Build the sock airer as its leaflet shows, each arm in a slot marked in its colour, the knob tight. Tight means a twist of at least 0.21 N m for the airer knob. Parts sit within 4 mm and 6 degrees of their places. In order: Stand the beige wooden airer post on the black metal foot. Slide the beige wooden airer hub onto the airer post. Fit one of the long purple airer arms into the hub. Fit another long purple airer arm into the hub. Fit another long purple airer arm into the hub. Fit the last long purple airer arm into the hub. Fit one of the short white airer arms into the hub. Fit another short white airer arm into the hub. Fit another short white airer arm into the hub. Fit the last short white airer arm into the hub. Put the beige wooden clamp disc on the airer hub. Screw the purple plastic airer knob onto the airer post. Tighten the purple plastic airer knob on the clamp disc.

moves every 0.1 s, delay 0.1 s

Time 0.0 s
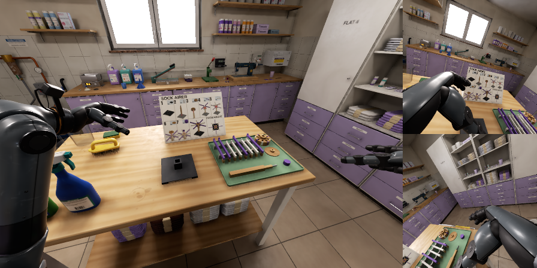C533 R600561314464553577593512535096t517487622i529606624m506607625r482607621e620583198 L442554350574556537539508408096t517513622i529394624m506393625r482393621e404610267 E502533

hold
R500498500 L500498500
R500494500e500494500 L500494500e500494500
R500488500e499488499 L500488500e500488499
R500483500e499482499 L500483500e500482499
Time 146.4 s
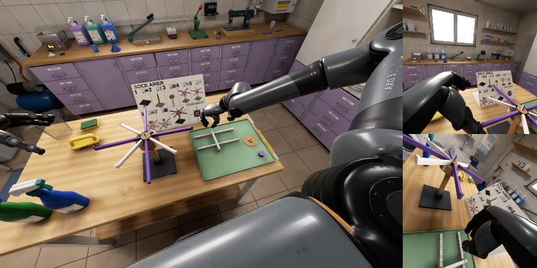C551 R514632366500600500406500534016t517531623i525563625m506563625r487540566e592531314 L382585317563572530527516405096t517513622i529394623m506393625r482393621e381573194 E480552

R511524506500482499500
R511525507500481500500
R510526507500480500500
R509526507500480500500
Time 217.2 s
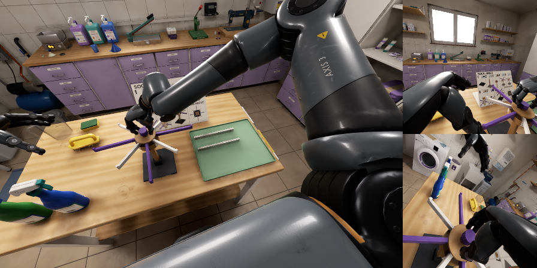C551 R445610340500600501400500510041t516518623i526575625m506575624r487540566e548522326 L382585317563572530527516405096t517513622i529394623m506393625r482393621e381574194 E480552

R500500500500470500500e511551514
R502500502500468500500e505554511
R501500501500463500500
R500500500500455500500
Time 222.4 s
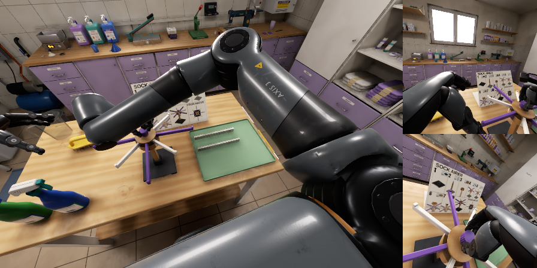C551 R445609340500600501547499588022t516527623i525566625m506565624r487542556e520535323 L382585317563572530527516405096t517513622i529394623m506393625r482393621e381573194 E480552

R501499499500492500500t500499500i500501500m500501500r500499500
R501500499500484500500t500499500i500501500r500499500
R501500500500469500500t500499500i500502500m500502500e523490507
R501500500500456500500t500498500i500502500m500502500
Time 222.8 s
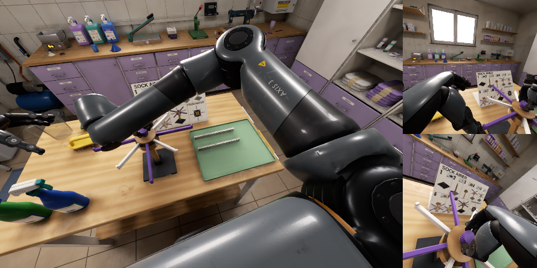C551 R445609340500600501530499595027t517524623i525568625m506566624r487542556e526533325 L382585317563572530527516405096t517513622i529394623m506393625r482393621e381573194 E480552

R501500500500449500500t499495500i501506500m500506500r500500502e541490509
R501501500499447500500t500493500i501508500m500509500r500499505
R501500501499447500500t500495500i501506499m500507500r500500506e543496505
R500500501500448500500t501498500i500502499r500499506
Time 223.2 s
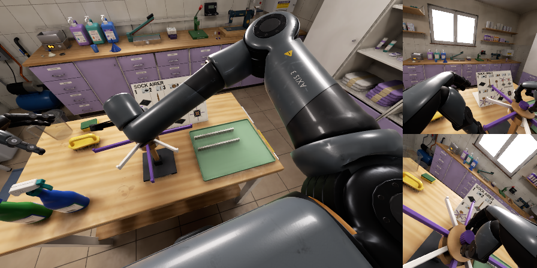C551 R445609340501600500458500591039t516519623i526575625m506574625r487541560e543530328 L382585317563572530527516405096t517513622i529394623m506393625r482393621e381574194 E480552

R499500501500448500500r500499505e529494500
R500501500499449500500r500499504e514484496
R499499501499458501500
R499499501500469501500e493480493
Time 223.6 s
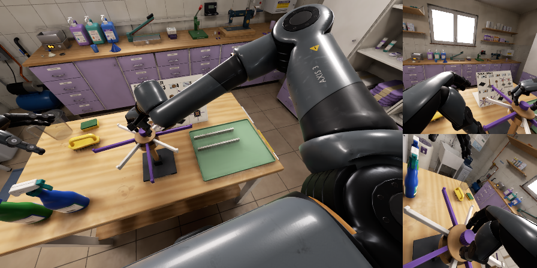C551 R445610340501600500405501532041t517518623i526575624m506576625r487540566e550525327 L382585317563572530527516405096t517513622i529394623m506393625r482393621e381574194 E480552

R499499501500474500500
R499499501500475500500e498506502
R498499500500472500500e509538512
R501500501500468500500e511555514
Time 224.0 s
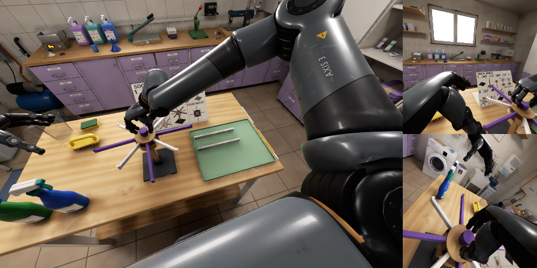C551 R445610340501600501400501499041t517518623i526575624m506576625r487540566e550528328 L382585317563572530527516405096t517513622i529394623m506393625r482393621e382574195 E480552

R502500502500466500500e503557510
R501500501500460500500
R500500500500452499500
R498499499500448500500
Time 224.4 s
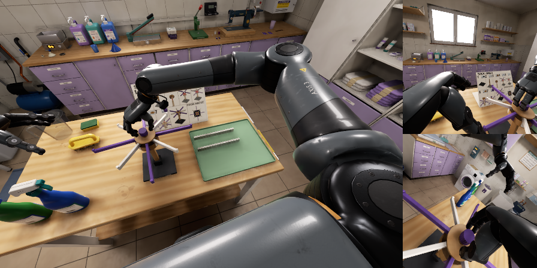C551 R445610340500600500416500446041t517518623i526575624m506576625r487540566e544548330 L382585317563572530527516405096t517513622i529394623m506393625r482393621e381574194 E480552

R498500498500448500500
R499500498501454499500e449504488
R500500499501462499500
R501499500501476499500
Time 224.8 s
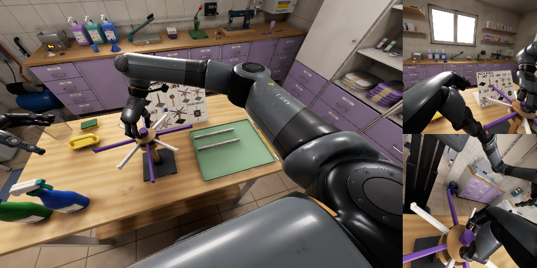C551 R445609340500600500471500404041t517518623i526575624m506576625r487540566e525551326 L382584317563572530527516405096t517513622i529394623m506393625r482393621e382573194 E480552

R501499500501490499500
R501499500
hold
hold
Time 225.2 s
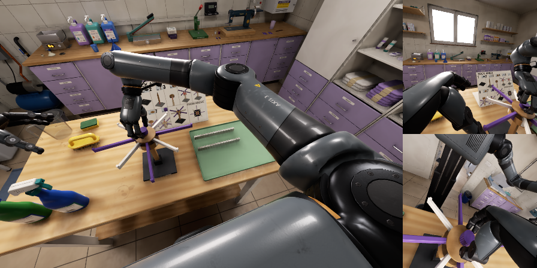C551 R445608340500600500486500401041t517518623i526575624m506576625r487540566e521551325 L382584317563572530527516405096t517513622i529394623m506393625r482393621e381573194 E480552

hold
Rt500502500i500499500m500498500
Rt500505500i500496500m500495500
hold
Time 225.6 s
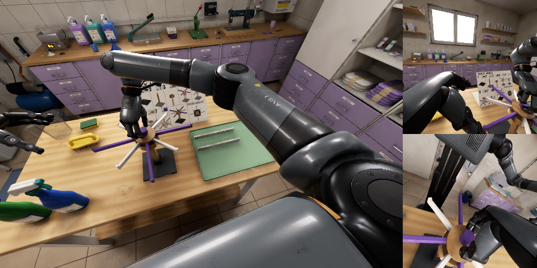C551 R445608340501600500485500401038t517519623i526574624m506574625r487540566e521551325 L382584317563572530527516405096t517513622i529394623m506393625r482393621e381573194 E480552

Rt500504500i500496500m500495500
R501500500500502500500t500504500i500496500m500495500
R500500500500503500500i500496500m500495500
R500500500500507500500t500504500i500496500m500495500
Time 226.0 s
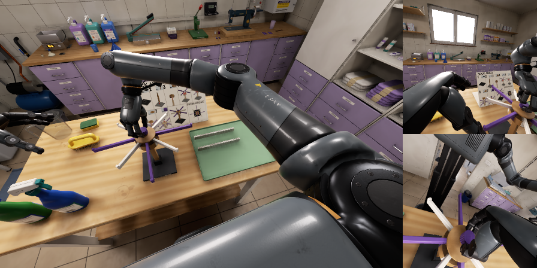C551 R445608340501600500483501401028t517524624i526569624m506568625r487540566e522551325 L382584317563572530527516405096t517513622i529394623m506393625r482393621e381573194 E480552

R500500500500513500500t500499500i500496500m500499500
R501500500500523501500t500506499i500498500m500497499e528497509
R501500501500534501500t502519495i499493498m500492496r500500498 Le501499499
R501500501500544501500t504532489i499488496m500486494r500500497e548491511
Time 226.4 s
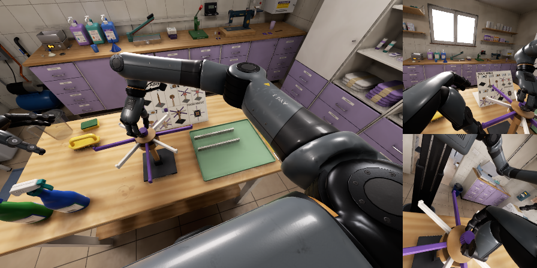C551 R445610340500600501452501412025t516526623i525567625m506566624r487540566e533552329 L382586317563572530527516405096t517513622i529394623m506393625r482393621e382574194 E480552

R501500500500550500500t504533487i499485495m500484493
R501500500500550501500t504533487i499484495m500483493r500500497e542476504
R500500500500547501500r500500497e532465499
R500500500500541501500t505532487
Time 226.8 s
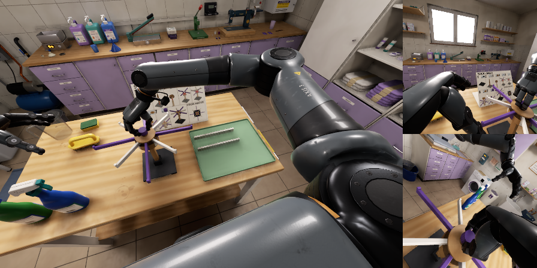C551 R445610340501600501404501472022t516528623i525566624m506566624r487540562e550542330 L382585317563572530527516405096t517513622i529394623m506393625r482393621e381574194 E480552

R500500499500535501500r500500497
R500500499500532501500e502469494
R500500499500531500500
R501501499499533500500i499483495r500501498e500492498
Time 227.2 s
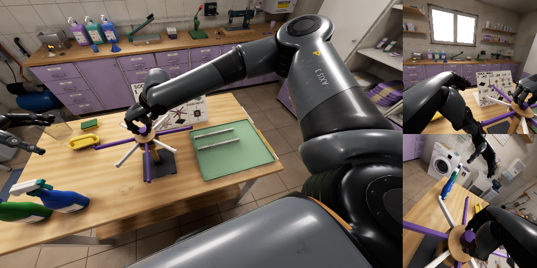C551 R445610340501600501401501514022t516528623i525567624m506566624r487540559e552529328 L382585317563572530527516405096t517513622i529394623m506393625r482393621e381574194 E480552

R501501500499535501500
R501500501500537501500
R500500501500544500500r500501499e488512503
R500500500500551500500e474506501
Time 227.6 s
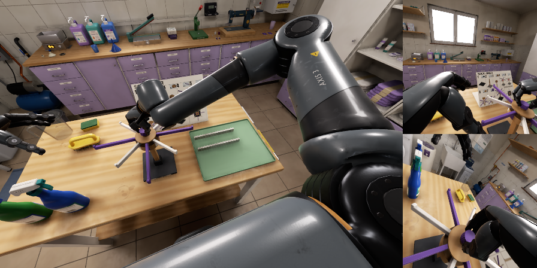C551 R445610340501600500423500564022t516528623i525567625m506566624r487541558e550533329 L382585317563572530527516405096t517513622i529394623m506393625r482393621e381574194 E480552

R499500499500555500500
R499500499500555500500e455505496
R500500499500555500500
R500500499500555500500e453507490
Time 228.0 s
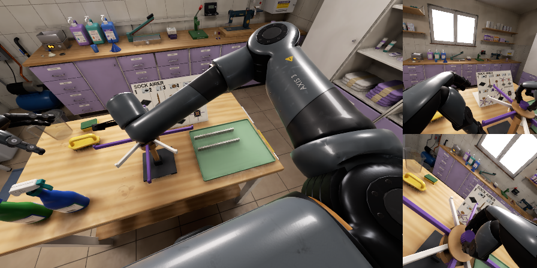C551 R445610340499600500503500600022t516528623i525567625m506566624r487542557e534535328 L382585317563572530527516405096t517513622i529394623m506393625r482393621e382574195 E480552

R501500499500548499500
R501500499500538499500
R500500499499522499500t506532487r500501499
R501499499499508499500
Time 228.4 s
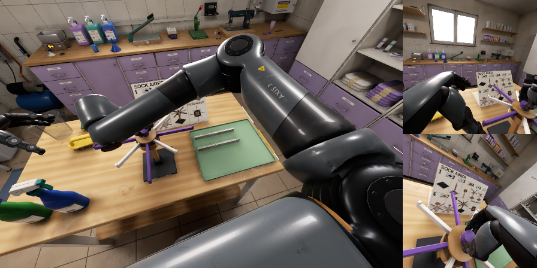C551 R445609340500600501546500589022t516528623i525567625m506566624r487542557e522539324 L382585317563572530527516405096t517513622i529394623m506393625r482393621e382574194 E480552

R502499500500502500500
R501500500
hold
hold
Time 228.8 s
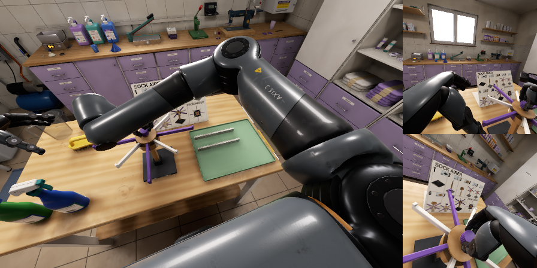C551 R445609340500600501548499588022t517528623i525567625m506566624r486543556e521539324 L382585317563572530527516405096t517513622i529394623m506393625r482393621e381574194 E480552

R500500499500499500500t504526491i499486496m500486495
R500500500500497500500t502510498i500495499m500495499
R501500500500491500500t500499500i500501500m500501500
R501500500500484500500i500501500
R501500500500470500500t499499500i500502500m500502500e523491507
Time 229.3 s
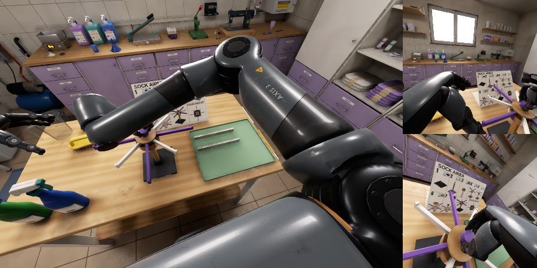C551 R445609339500600501539499592025t518526623i525568625m506567625r486543556e524538325 L382585317563572530527516405096t517513622i529394623m506393625r482393621e382574194 E480552

R500500500500456500500t499498500i500502500m500502500
R501500501500449500500t499495500i500504500m500505500r500500501e542490509
R501500501500447500500t499492500i501507500m500509500r500499505
R501500501500447500500t500494500i500505500m500506500r500497506e544496505
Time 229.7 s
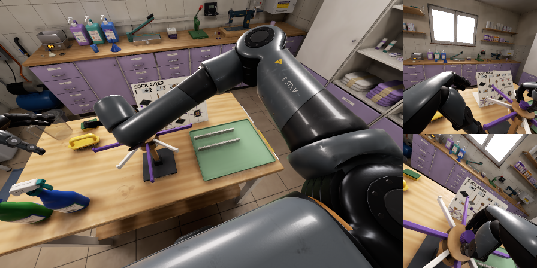C551 R445610340501600501477500597032t517522623i526572625m506570625r486543557e540534329 L382585317563572530527516405096t517513622i529394623m506393625r482393621e381574194 E480552

R500500501500447500500t500497500r500498507
R500500501500448500500r500499505e529492499
R500500500499450500500r500500504
R499499500499458500500e504480495
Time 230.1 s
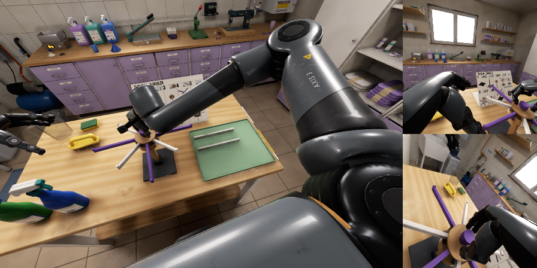C551 R445610340501600501416501554041t517518623i526576625m506575625r487540564e552531328 L382585317563572530527516405096t517513622i529394623m506393625r482393621e381574194 E480552

R498498501500467501500r500500502
R499498502500471501500
R499499502500471500500e499508502
R499499500500469500500e503536509
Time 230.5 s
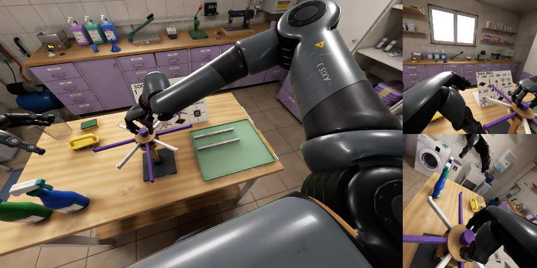C551 R445610340500600501400500506041t517518623i526576625m506575625r487540567e550527328 L382585317563572530527516405096t517513622i529394623m506393625r482393621e381574194 E480552

R500501499500467500500e503551510
R501500501500465500500e494552507
R501500501500458499500
R500500500500451499500
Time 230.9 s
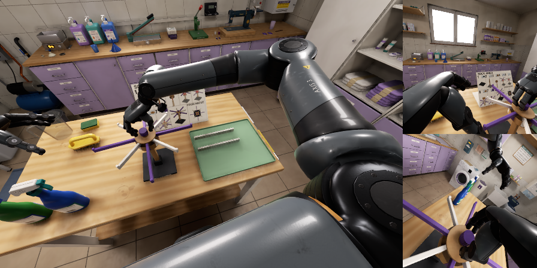C551 R445610340500600501409501458041t517518623i526576625m506575625r487540567e547547330 L382585317563572530527516405096t517513622i529394623m506393625r482393621e381574194 E480552

R498499498500448500500
R499500498500449500500e448509490
R499500499500455499500
R500499499501465499500
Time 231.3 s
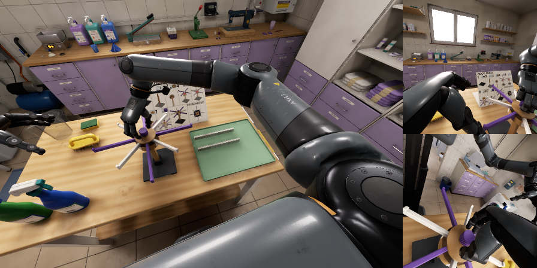C551 R445610340499600500462499408041t517518623i526576625m506575625r487540567e528553327 L382585317563572530527516405096t517513622i529394623m506393625r482393621e382574194 E480552

R501500499501481499500
hold
R501500501501499500500
R501499502501500500500
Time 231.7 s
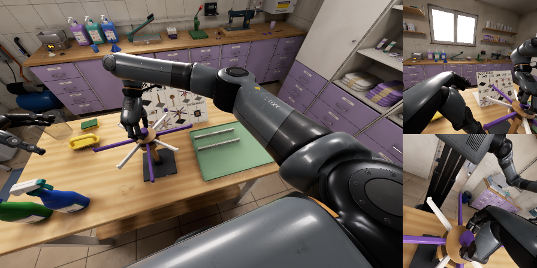C551 R445610339500600500486500401041t517518623i526576625m506575625r487540567e522553325 L382585317563572530527516405096t517513622i529394623m506393625r482393621e381574194 E480552

R500500501
R500500500
hold
Rt500503500i500496500m500496500
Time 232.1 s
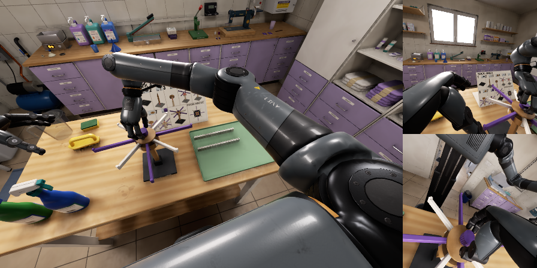C551 R445610340500600500485500401041t517518623i526576625m506575625r487540567e522553325 L382585317563572530527516405096t517513622i529394623m506393625r482393621e381574194 E480552

Rt500505500i499494500m500495500
R501500501m500495500
R500500501t500504500i499494500m500495500
Rt500504500i499494500m500495500
